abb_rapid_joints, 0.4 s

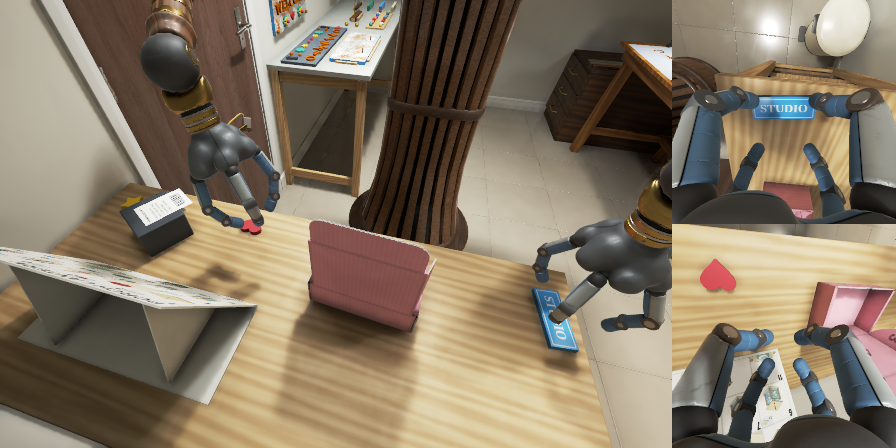R joints 57 89 -106 86 108 -58 -24, 764 -345 956, 12 36 -93, 69 64 34, 48, tips 0 -34 179, 33 0 178, 0 34 179, -34 0 179. L joints 45 80 -102 85 80 -77 -88, 752 287 886, 0 0 -100, 64 77 0, 100, tips 0 60 179, 60 0 179, 0 -59 179, -60 0 179. Torso joints 376. Base. Camera 1153 -66 1396, -66 -18 -73, -26 96 0
T_ROB_R: MoveAbsJ [57.5,89.3,-106.3,85.8,107.7,-58.0,-23.7], vmax, fine, tool0;
T_ROB_R: g_MoveTo 47.9;
T_ROB_R: Set_thumb [0.0,-33.9,178.9];
T_ROB_R: Set_index [33.3,0.0,178.4];
T_ROB_R: Set_middle [0.2,33.7,179.0];
T_ROB_R: Set_ring [-33.6,-0.1,178.8];
T_ROB_L: MoveAbsJ [45.3,79.9,-101.7,84.9,80.4,-77.3,-87.9], vmax, fine, tool0;
T_ROB_L: g_MoveTo 99.6;
T_ROB_L: Set_thumb [0.0,59.8,178.6];
T_ROB_L: Set_index [59.6,0.0,178.6];
T_ROB_L: Set_middle [0.1,-59.4,178.7];
T_ROB_L: Set_ring [-60.0,-0.3,178.7];
Set_torso [376.5];
Set_base [0.0,0.0,0.0];

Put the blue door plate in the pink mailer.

T_ROB_R: MoveAbsJ [57.4,89.3,-106.2,85.7,107.7,-58.0,-23.7], vmax, fine, tool0;
T_ROB_R: g_MoveTo 48.3;
T_ROB_R: Set_thumb [0.0,-33.3,178.4];
T_ROB_R: Set_index [33.4,0.0,178.4];
T_ROB_R: Set_middle [0.1,34.1,178.9];
T_ROB_R: Set_ring [-33.1,0.0,178.7];
T_ROB_L: MoveAbsJ [44.7,79.3,-103.0,83.7,80.2,-75.8,-88.2], vmax, fine, tool0;
T_ROB_L: g_MoveTo 99.5;
T_ROB_L: Set_thumb [0.0,60.0,178.6];
T_ROB_L: Set_index [59.9,0.0,178.5];
T_ROB_L: Set_middle [0.1,-60.2,178.6];
T_ROB_L: Set_ring [-60.2,-0.3,178.6];
Set_base [0.2,0.1,0.0];
